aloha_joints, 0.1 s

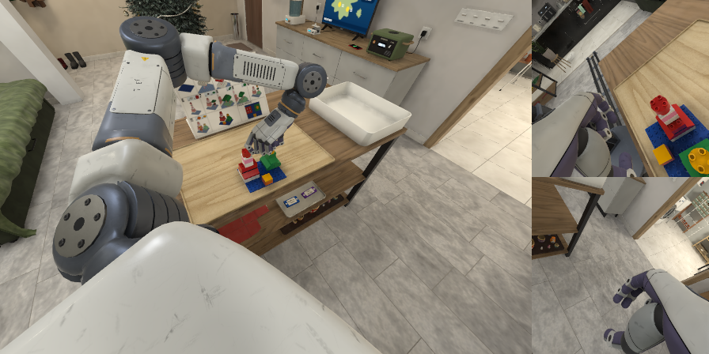R joints 113 95 -107 116 82 -60 14, 468 -432 989, 0 0 -100, 99 17 0, 38, tips 15 20 125, 24 73 126, 6 74 125, -10 40 66, -21 39 60. L joints 112 50 -116 104 118 -112 -152, 418 304 984, 0 0 -100, 92 -40 0, 29, tips 16 -17 107, 16 -77 107, 6 -44 74, -10 -41 66, -21 -39 59. Torso joints 658. Base. Head 40 52. Camera 109 48 1363, 48 40 -78, 64 -77 0
[1.956, 0.879, -2.018, 1.816, 2.060, -1.954, -2.659, 0.30, 0.016, -0.017, 0.107, 0.016, -0.077, 0.107, 0.006, -0.044, 0.074, -0.010, -0.041, 0.066, -0.021, -0.039, 0.059, 1.981, 1.650, -1.876, 2.032, 1.436, -1.048, 0.248, 0.40, 0.015, 0.020, 0.125, 0.024, 0.073, 0.126, 0.006, 0.074, 0.125, -0.010, 0.040, 0.066, -0.021, 0.039, 0.060, 0.658, 0.000, 0.000, 0.000, 0.690, 0.901]

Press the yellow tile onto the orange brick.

[2.010, 0.974, -2.030, 1.993, 2.095, -1.949, -2.567, 0.30, 0.016, -0.016, 0.107, 0.016, -0.077, 0.107, 0.006, -0.044, 0.074, -0.010, -0.041, 0.066, -0.021, -0.039, 0.059, 1.980, 1.652, -1.876, 2.035, 1.434, -1.048, 0.250, 0.40, 0.015, 0.020, 0.125, 0.024, 0.073, 0.126, 0.006, 0.073, 0.125, -0.010, 0.040, 0.066, -0.021, 0.039, 0.060, 0.659, 0.000, 0.000, 0.000, 0.690, 0.901]
